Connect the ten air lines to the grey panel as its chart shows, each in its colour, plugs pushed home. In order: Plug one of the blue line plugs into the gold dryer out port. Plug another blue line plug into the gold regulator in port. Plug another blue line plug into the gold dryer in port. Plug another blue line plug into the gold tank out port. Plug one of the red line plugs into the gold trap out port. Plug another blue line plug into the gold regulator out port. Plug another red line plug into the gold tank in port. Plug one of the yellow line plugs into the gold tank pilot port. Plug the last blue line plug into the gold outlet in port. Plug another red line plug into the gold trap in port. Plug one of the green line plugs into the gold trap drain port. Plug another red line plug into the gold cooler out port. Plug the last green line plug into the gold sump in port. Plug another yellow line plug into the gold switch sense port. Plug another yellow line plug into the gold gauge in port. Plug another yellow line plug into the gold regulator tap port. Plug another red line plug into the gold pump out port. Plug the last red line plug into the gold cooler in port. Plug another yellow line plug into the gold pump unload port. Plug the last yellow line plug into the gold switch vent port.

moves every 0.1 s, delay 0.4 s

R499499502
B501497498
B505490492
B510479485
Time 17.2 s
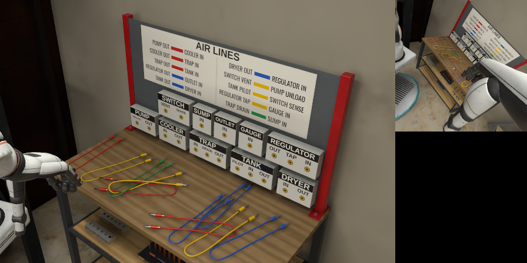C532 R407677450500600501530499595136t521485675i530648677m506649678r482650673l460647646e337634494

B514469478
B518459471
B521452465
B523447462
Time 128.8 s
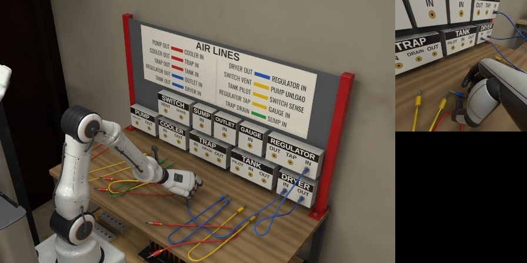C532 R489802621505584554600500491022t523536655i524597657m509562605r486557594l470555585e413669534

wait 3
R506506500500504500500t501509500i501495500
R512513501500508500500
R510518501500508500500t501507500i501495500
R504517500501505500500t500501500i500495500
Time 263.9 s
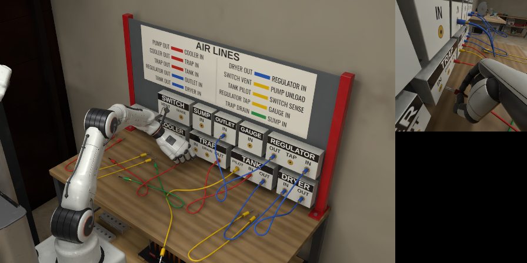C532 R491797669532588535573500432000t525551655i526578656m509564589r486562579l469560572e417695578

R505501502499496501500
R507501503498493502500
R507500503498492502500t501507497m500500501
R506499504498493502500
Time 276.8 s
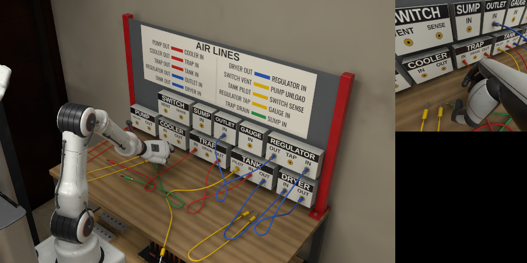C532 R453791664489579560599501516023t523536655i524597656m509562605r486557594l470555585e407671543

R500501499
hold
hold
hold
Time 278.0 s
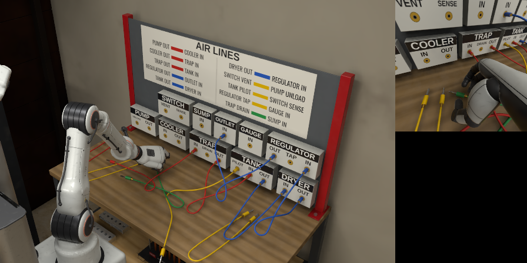C532 R449802666489584554598500520023t523536655i524597656m509562605r486557594l470555585e407675553

R500512498t500500499i500495500
R500507498t500502500i500495500
Rt500503500i500495500
Rt500504500i501495500
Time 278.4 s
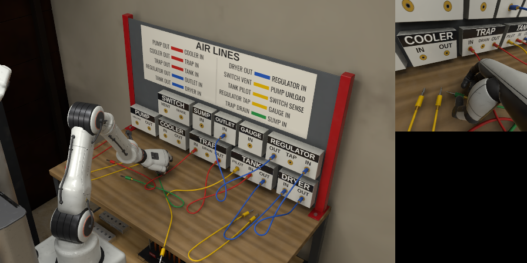C532 R452808668488584552598501521013t524543655i524593657m509562605r486557594l470555585e410678558

Rt500504500i501494500
Rt500504500i501494500
Rt500503500i501494500
Rt500499500i500499499
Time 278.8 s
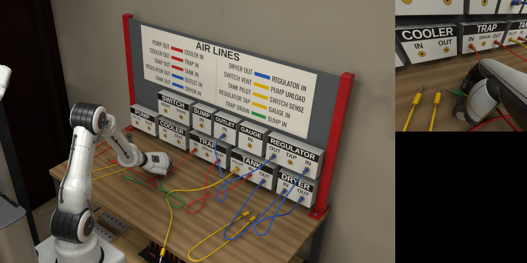C532 R453812668488584553598500522008t524544655i525586657m509562605r486557593l470555584e411680561

Rt500505498i501494497m500500498r500500499l500500499
R499500498t501511495i502488493m500499495r500500496l500500496
R499493498t501516493i502485492
R500483497503501501500i502486492m500500495r500500496l501501496
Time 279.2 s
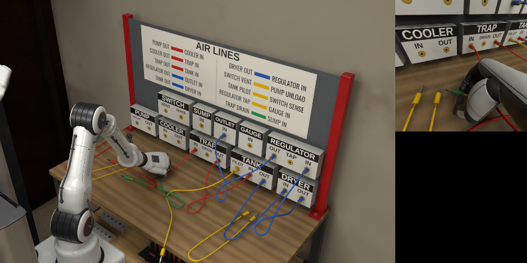C532 R453812668488584552598500522002t525548655i526580657m509562605r486557593l470555585e411680561

R502468497507501503500m500500495r500500496l501501496
R504457498510501505500t502513495i503488494r500500496
R505451499510501509500t501511496i502489495m500500496r500501496l500501497
R506448500511500512500t502513495i503488494m500500496r499501496l500501497
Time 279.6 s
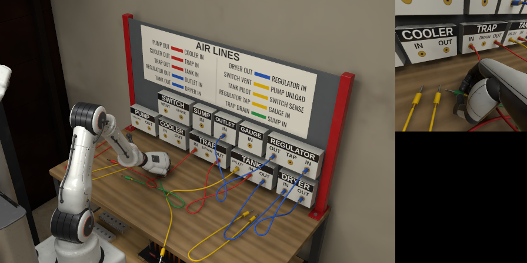C532 R453811668488584552598500522000t524549654i526578656m509561601r486557590l470556582e411679560

R507449499509500513500t502514493i502486492m500500496r499501496l500501497
R508452498506501513500t502515493m500501496r499501496l500501497
R506462500504501510500l500501497
R504478500502500506500m500502498r500502498l500501498
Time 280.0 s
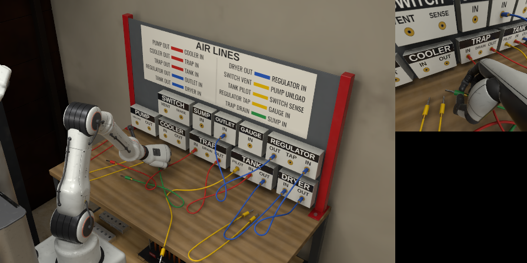C532 R454795668483576563598506520000t524549654i527578657m509561596r486557586l470557577e409673548

R503490499
R504491499500501501500t502513494i500488493m500501499r500502499
R503492498500501502500t501508497i499492496m500501499r499502499
R502492498499501502500t501507497i499493496
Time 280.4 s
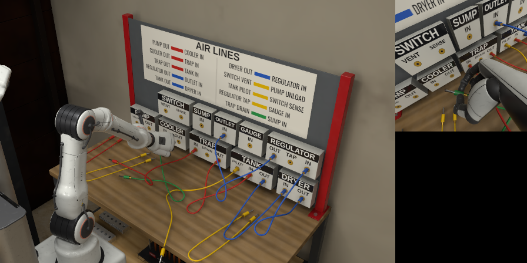C532 R456776668472565570596519520000t524549655i529577657m509562591r486558581l469558574e408669536

R502493498
R503492498499502501500
R503492498499502501500
R503492498499502501500
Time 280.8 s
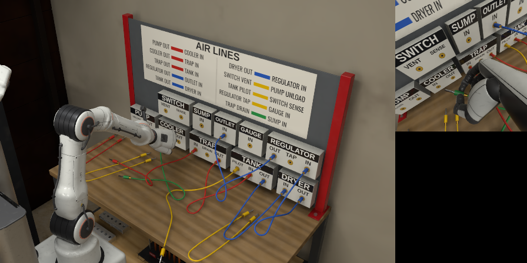C532 R457771668469563571595524520000t524549655i527578657m509564589r486560580l469559572e407669535

R503492499
R503492499500501502500
R502492498
R505492496499502502500
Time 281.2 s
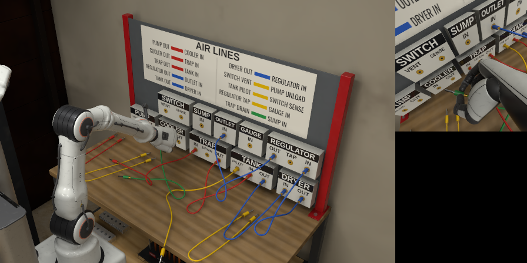C532 R459768668468563571595526519001t524549655i526578657m509564589r485561579l469559572e407668533

R514492491496505504500
R522492487494508506500t501508497i502492496
R525498484491511506500t501510496i502490495
R528509482487514505500t501511495i502489494
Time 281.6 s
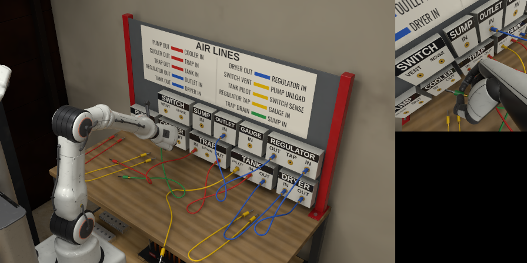C532 R460765667468562571594529517001t524549655i526578657m509564589r485561579l469559572e407668532

R528520482485516504500t501513494i502487492
R528527483483519501500t501515493i503485491
R527530485482520497500
R526532487483520493500
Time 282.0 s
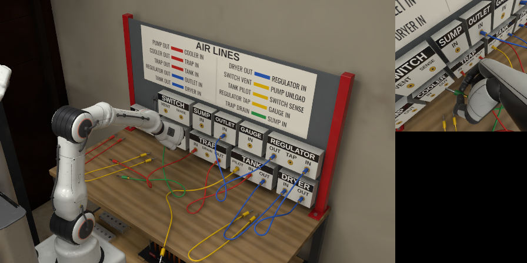C532 R468763662472566569593537503000t524549655i526578657m509564589r485561579l469559572e407668532

R526534489485520490500
R526536493487520487500
R527538498489518485500
R527533508492515485500
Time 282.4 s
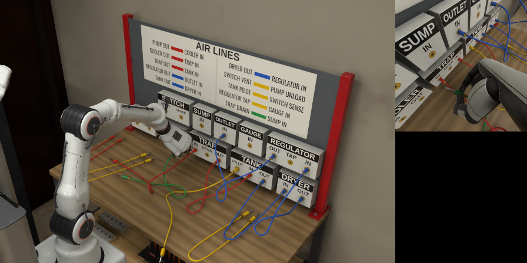C532 R481774654487581557588536470000t524550655i526578657m509564589r485561579l469559572e412671541

R525526515496511487500
R517514518499506491500
R510505514501503495500
R505500507
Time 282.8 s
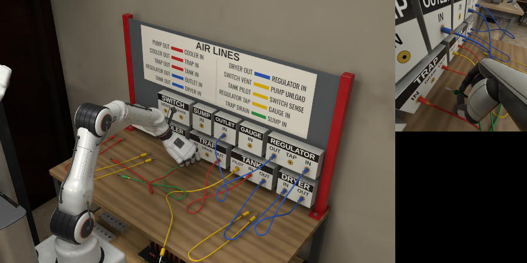C532 R495790651516590540580513441000t524550655i526578657m509564589r485561579l469559572e417679558

R501500501
Rt500514493
Rt499509496i502489494r500501499
Rt499506497i502492495
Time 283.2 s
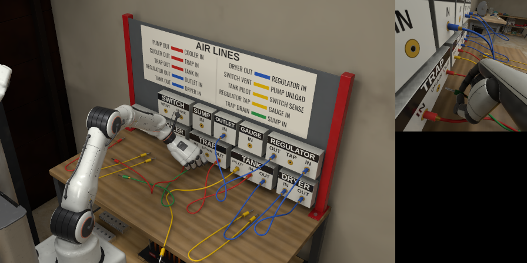C532 R504797657532588535573500432000t524550655i526578657m509564589r485561579l469559572e421690571

hold
hold
Ri501493496
hold
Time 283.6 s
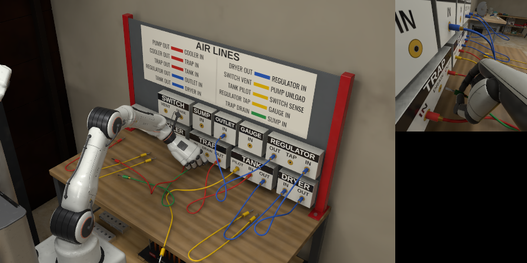C532 R504797658532588535573500432000t524550655i526578657m509564589r485561579l469559572e422691572

hold
hold
hold
hold
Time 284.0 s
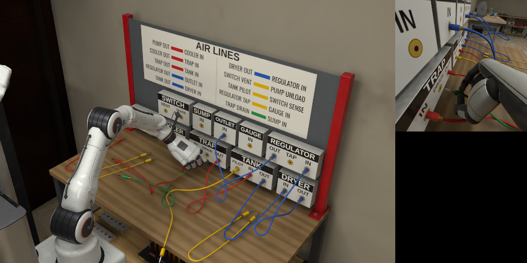C532 R504797658532588535573500432001t524549654i527578657m509564589r486561579l469559572e422691572

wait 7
R503501501500498500500
R507503503499496501500
R508503504499494501500
R507500504499494501500
R506499504499496501500t499508497i502491495
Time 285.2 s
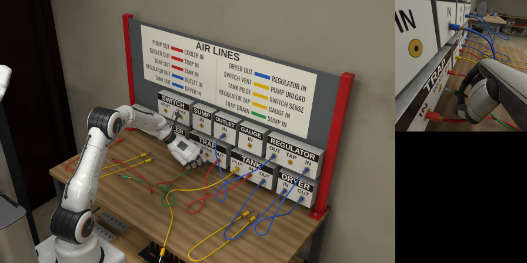C532 R504797658532588535573500432001t523549654i526578657m509564589r486561579l469559572e422691572

R505499505t499507497i501492495
Ri501492496
Ri501492495
R500499499t500509497i502490494
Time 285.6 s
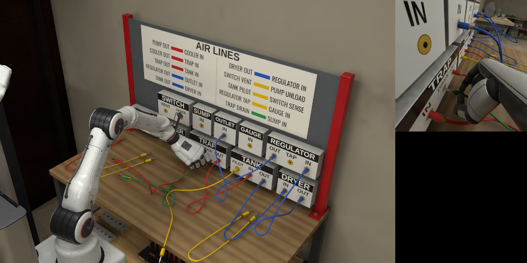C532 R507798660528589536578500437001t523549654i526578657m509564589r486561579l469559572e423692572

Rt500506498i502492496
hold
hold
R500494502t499507497i501492495
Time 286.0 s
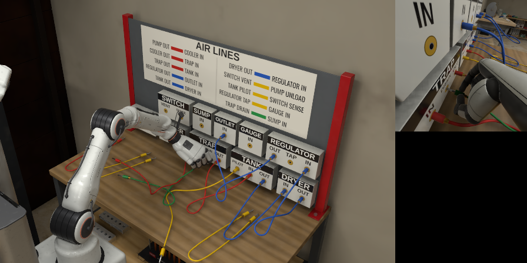C532 R508798661528589536579500438001t523549654i526578657m509564589r486561579l469559572e424693573

R500491505t499509496i501490494
R501493506t499507497i501492495
R503498505t500509497i502490494
R504500503t501510496i503488493
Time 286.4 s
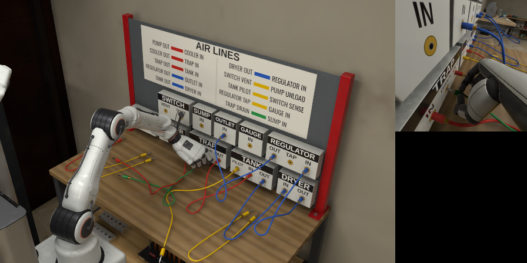C532 R508798661528589536579500438001t523549655i527578657m509564589r486561579l469559572e424693573

R503501501t502511496i503487492
R502501501t503512495i503485491
R501500501500499500500t503514494i502484490
hold
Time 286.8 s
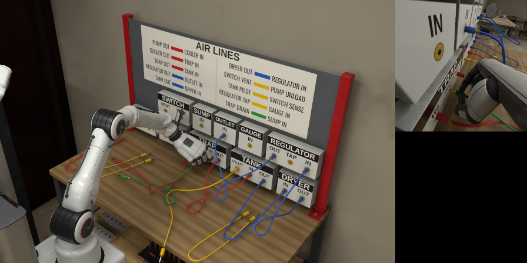C532 R509797663528589535578500438000t521550654i526578657m509564589r486561579l469559572e424693574

hold
R501500502
Rt504516493i501482489
Rt504518492i501481487
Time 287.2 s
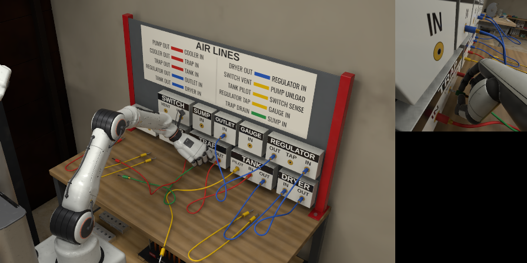C532 R509797663527589536579500438000t521550654i529578657m509564589r486561579l469559572e425694574

R501500502t505518492i502480487
R502498503t506518492
R503497505
R505498508
R507499510
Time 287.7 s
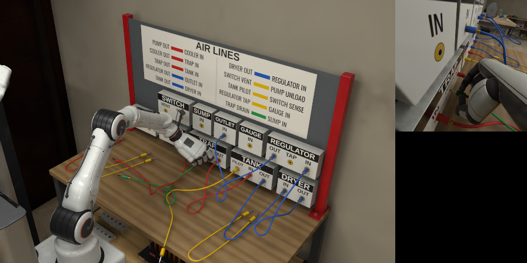C532 R509797664527589536579501438000t520550654i527578657m509564589r486561579l469559572e425694574

R508498512t508519492i503480488
R509497513
R510498513
R509500512
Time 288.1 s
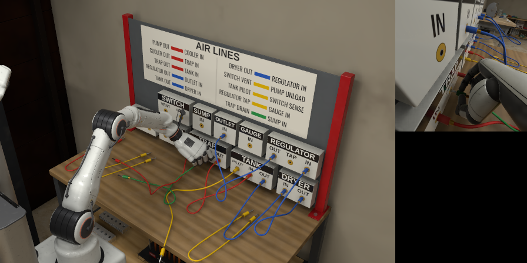C532 R510797664527590535578501438000t519551653i527578657m509564589r486561579l469559572e425695574

R507501509
hold
hold
hold
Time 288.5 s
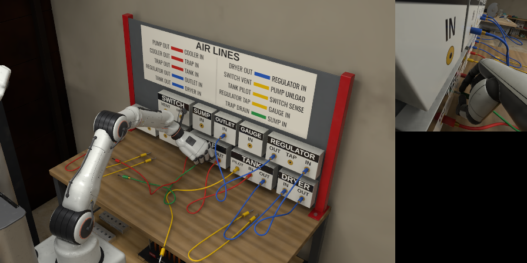C532 R512797667527589535579501438000t519551653i526578657m509564589r486561579l469559572e426697576

R502500501t502509496i502490495
R501499500t500501499i500498499
Rt500499500i500501500
Rt500498500i500502500
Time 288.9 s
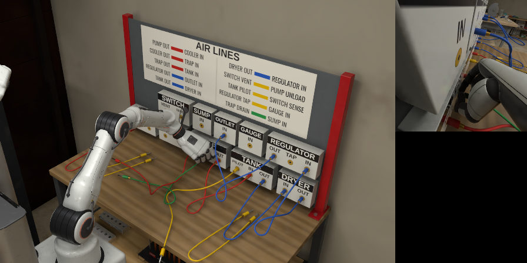C532 R513797668527589536579500438000t524554653i527575655m509564589r486561579l469559572e427698577

R501499499t500497500i500502500
R501499499t499497500i499503500
Rt499491501i498512501m500498504r500498503l501498503
Rt500490501i498515501m500499506r500498505l500498505
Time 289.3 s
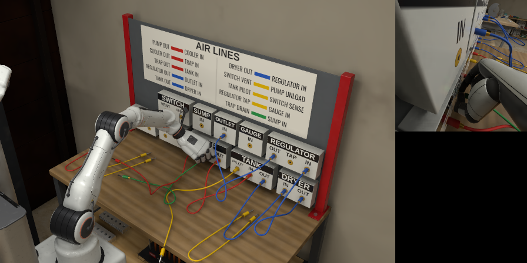C532 R513797669527589536579500439000t524554653i527575655m509564589r486561579l469559572e427698577

R500499497t500496501i498511502
R496500493501501499500t501496501i499510501m500499510r500498509l501498508
R493500490502503499500t500499501i499504501m500499510
R492499489502503499500t500499500i500499500r500499506l501499506
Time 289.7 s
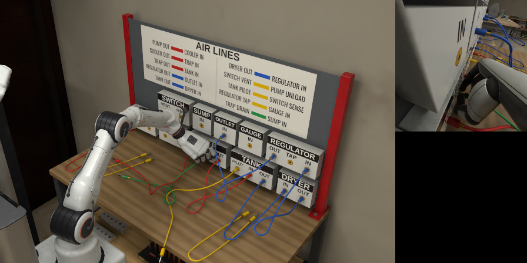C532 R513797669527589536579500439001t524549653i526579655m509564590r486560580l469559573e427698577

R492499489501503499500t500501500m500500504r500500503
R492500490r500500503
R492500490500501500500
R493500489500501500500
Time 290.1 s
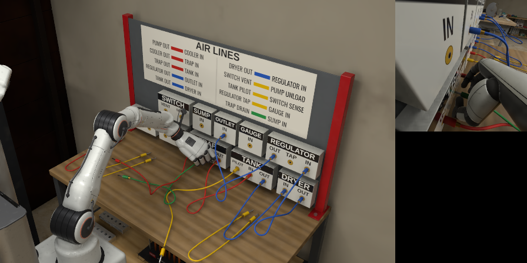C532 R511797666529588537577501437015t524542655i524594657m509562603r486557590l469555582e426696576

R494499492
R497499496
hold
hold
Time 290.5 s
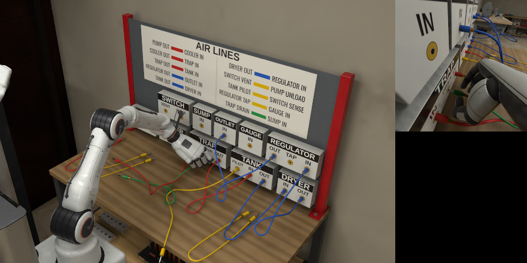C532 R508797662531588537576500435012t524543655i524591657m509562605r486557594l469556584e424693574

R503501502t500499500
R505502505t501503498i501495498m500500499r500500499l501500499
R504502503t500501500i500498500m500500501r500500501l501500500
R502500500t501504499i501496499m499500500r500500499
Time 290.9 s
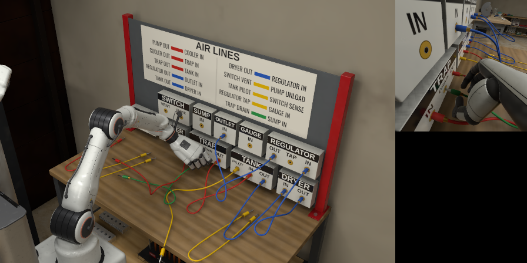C532 R507797661531588537576500435012t524543655i524591657m509562605r486557594l470556584e423692572

Rt501509498i501492497m500500496r500500496l500501497
Rt500501500i500499500m500501500r499500500l500500501
Rt499497502i499503502m500500502r500500502
Ri499503502
